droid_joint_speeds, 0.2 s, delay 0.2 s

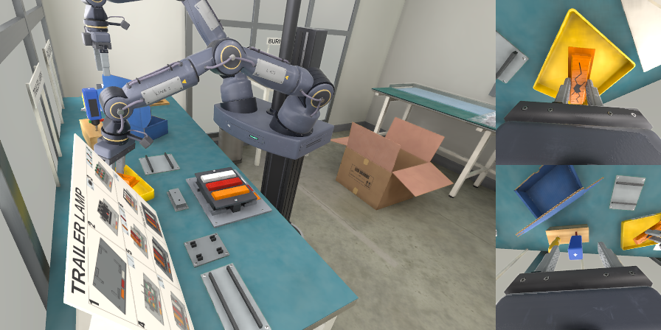R joints 10 29 2 71 -21 78 4, 530 -357 293, 1 0 -100, 15 99 1, 75. L joints -27 83 -29 37 19 62 -48, 658 -48 68, 8 -15 -98, 88 48 0, 29. Torso joints 561. Base. Camera 912 661 525, -66 -56 -50, -68 72 10

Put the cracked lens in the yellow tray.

[0.00, 0.00, 0.00, 0.00, 0.00, 0.00, 0.00, 0.32, 0.04, 0.12, 0.01, -0.03, -0.01, -0.10, 0.00, 0.79, 0.000, 0.000, 0.000, 0.00]
